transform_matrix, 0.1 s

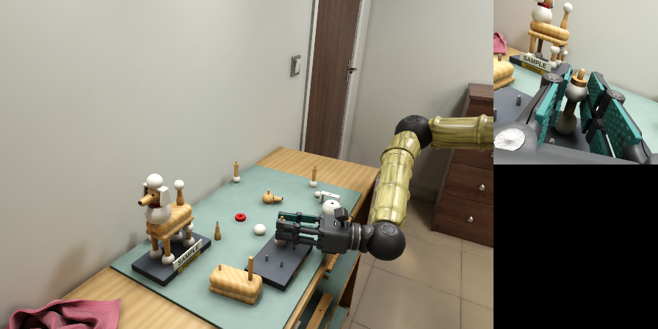R 714 294 84, 90 43 1, 43 -90 -1, 24. Camera 385 875 549, 55 -72 -42, -79 -61 2
matrix: -0.005 0.429 0.903 0.714 -0.011 -0.903 0.429 0.294 1.000 -0.008 0.009 0.084; gripper: 0.024

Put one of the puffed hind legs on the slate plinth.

matrix: 0.002 0.429 0.903 0.714 -0.011 -0.903 0.429 0.293 1.000 -0.010 0.003 0.083; gripper: 0.039
